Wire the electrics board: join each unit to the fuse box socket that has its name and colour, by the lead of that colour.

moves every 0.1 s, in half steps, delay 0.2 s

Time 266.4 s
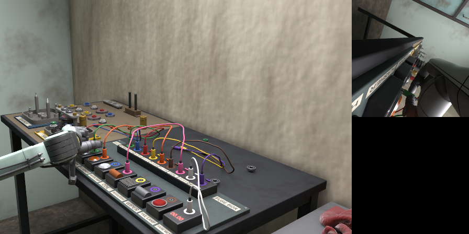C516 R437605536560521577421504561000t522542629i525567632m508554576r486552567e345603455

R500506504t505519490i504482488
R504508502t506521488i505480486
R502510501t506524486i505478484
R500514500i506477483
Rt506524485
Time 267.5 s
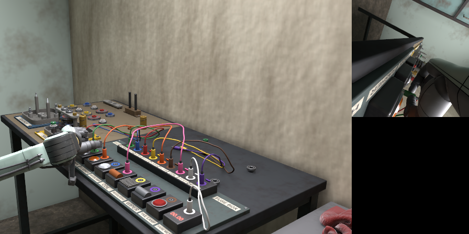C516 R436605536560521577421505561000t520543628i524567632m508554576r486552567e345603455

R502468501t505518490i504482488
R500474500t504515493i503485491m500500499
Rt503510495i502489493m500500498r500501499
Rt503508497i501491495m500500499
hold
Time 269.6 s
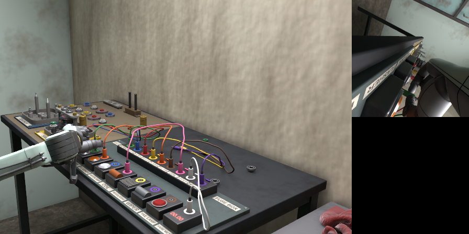C516 R437605538560521577421504561000t522542629i524567632m508554575r486552567e346603455

R503508504t505523487i505479486
R501512503t506525485i505477483
R500514500
hold
hold
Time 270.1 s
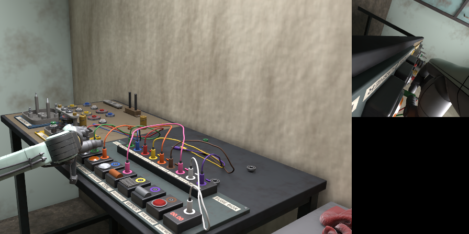C516 R437605538560521577421505561000t520543628i524567632m508554575r486552567e346603455

hold
hold
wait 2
R500506500t507523487i505477484
R502498501t507521488i505479485
R501482503t506520489i504480487
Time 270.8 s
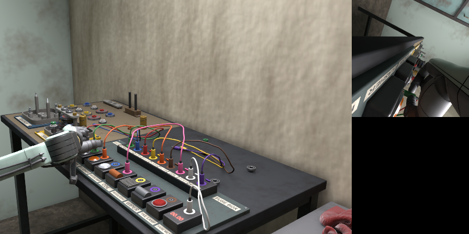C516 R437605538560521577421505561000t520543628i525567632m508554575r486552567e346603455

R499468502t506519490i504481488
R498474499t504515492i503485490r500500499
Rt503511495i502489493m500500499r500501498
Rt503508496i501491494r500501499
hold
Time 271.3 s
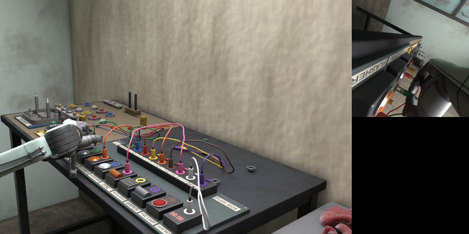C516 R437601538560522577421504561000t522543629i525567632m508554575r486552567e347603455

Ri501492495m500500501r500500501
hold
R500502500t502510495i502491495r500499501
R501514498498500499500t502512494i502489493
R500524496495500497500
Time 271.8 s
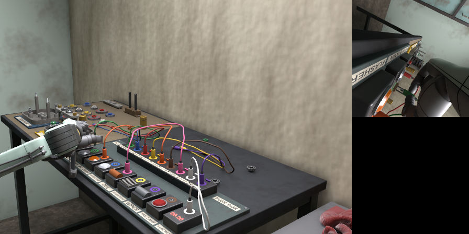C516 R437600538560522577421504561000t523542629i524567631m508554575r486552567e347603455

R498520495
R499514497
R501508498
R502506496
R498504499t502514493i503487492
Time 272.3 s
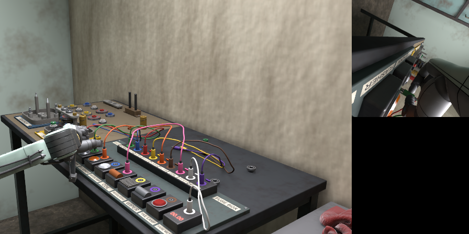C516 R437605537560522577421507561000t523542629i524567631m508554575r486552567e346603455

R496504503t502516492i503485491
R500506504t503518490i503483489
R504508502t504520489i502480487
R504508497t505522487i503478485
R502510496t505524485i504476483
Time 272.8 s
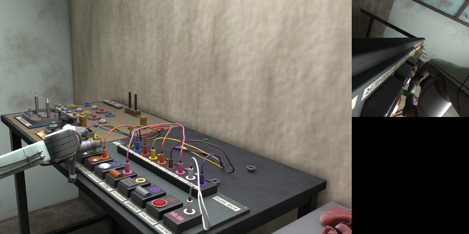C516 R436605538560523577421507561000t522543629i527567632m508554575r486552567e346603455

hold
hold
hold
R503512499
R504518500
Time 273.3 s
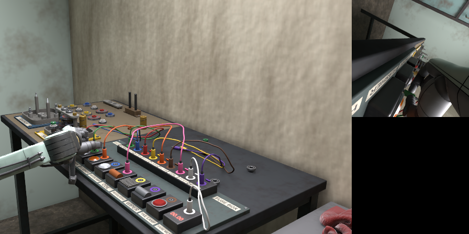C516 R436606537560522576421507561000t522543629i525567632m508554575r486552567e345603455

R504522500
R503520499
R503522499
R504524502
R504524502
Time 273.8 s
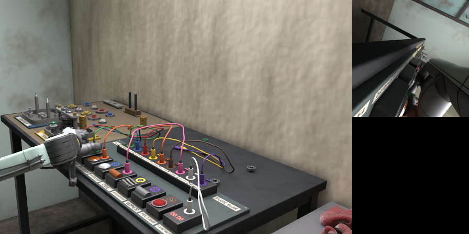C516 R436607537560522577421507561000t521543629i524567632m508554575r486552567e345603455

hold
hold
R504516502t503513494i503487493
R501508503t501500500i500499500
R501506503t500499500i499500500
R504502502i499501500
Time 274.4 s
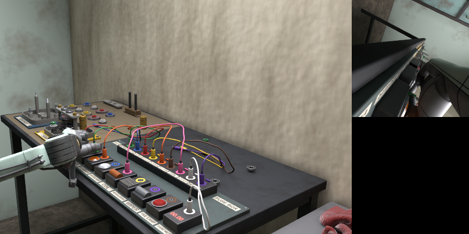C516 R436608537560522577421506561000t520543629i525568632m508554575r486552567e345603455

R504498502t501499500i500501500
R500494500i500501500
R488482485t500495500i499505500m500500501r500500501
R474470467501502503500t501490500i498511499m500499506r500498505
R471460463498510513500t501489502i498511499m500499507r501497508
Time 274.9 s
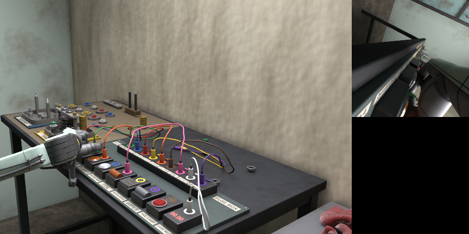C516 R436607537560523576421507561002t520541629i524569632m508554575r486552567e345603455

R476456472496516525500t502489502i499510499m500500507r501497508
R485452481495520529500t501495499m500500507r500499506
R493450487495522529500t501499498m500499506r500500504
R500448496496520530500m500499505r500500503
R506446501495520531500
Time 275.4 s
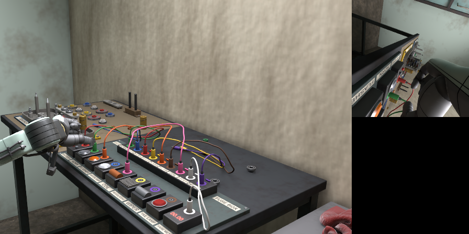C516 R430597529564535569428497569022t522528630i523583631m508554585r487548577e338602455

R513448505495520531500
R519450507496520530500
R521450511496522530500
R523450512495522531500
R526452511495520531500
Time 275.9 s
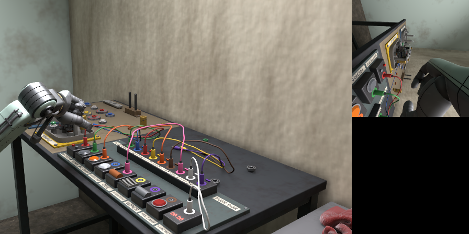C516 R433584528563556554446482582020t522529628i523584631m508553589r487548579e349603456

R528456512495520531500
R531458514495520531500
R530458515496520530500
R532462516496522530500
R536466518495522531500
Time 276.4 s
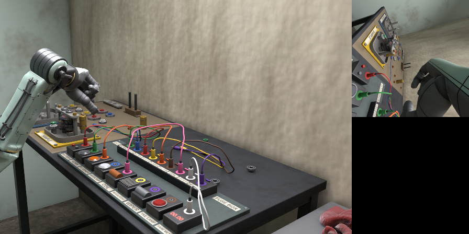C516 R440572531552576539470474592020t522529628i523584631m508553589r487548579e375602464

R540470518494520530500
R544474520495520529500
R546478521496520530500
R546482521496520530500
R547488522495520529500
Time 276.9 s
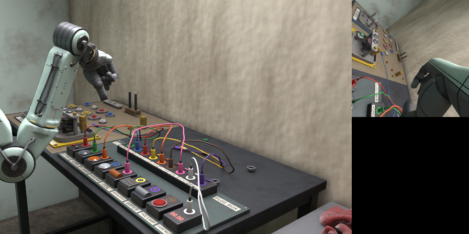C516 R450563535534590525498474596020t522529628i523584631m508553589r487548579e399594475

R549492522495520529500
R549496522496522530500
R550498521496522530500
R550500521495520529500
R552502522495520529500
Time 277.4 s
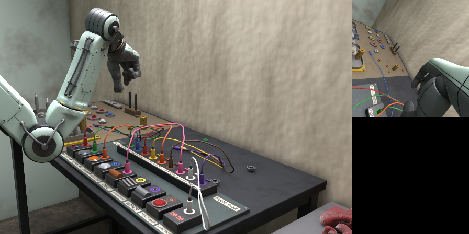C516 R462561541510598517524481595020t522529628i523584631m508553589r487548579e414584483

R551502523496522530500
R551502523495522527500
R563500527497516519500
R575502533498510513500
R584516538
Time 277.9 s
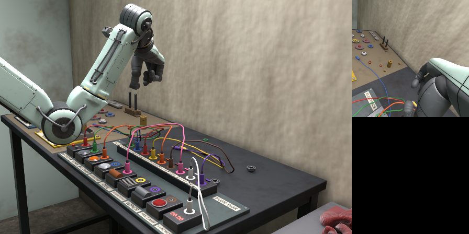C516 R475561547484598512545497589020t522529628i523584631m508553589r487548579e425573488

R587532541
R580552538
R570572531
R555588523
R545596518
